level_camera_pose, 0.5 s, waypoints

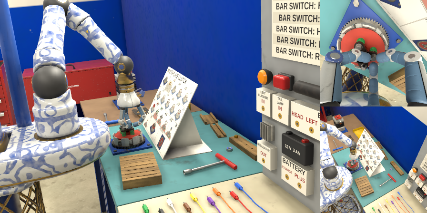R -157 473 1367, 1 100 0, 43 -1 -90, 13, tips 0 -15 132, 12 7 132, -12 7 132. Base. Camera 1355, -2 28 96, 100 9 0
R461618592501600500543499410013t500500500i500500500m500500500 B500500500

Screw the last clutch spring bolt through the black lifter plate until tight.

R461618592501600500600499493013t500501500i499500500m501500500
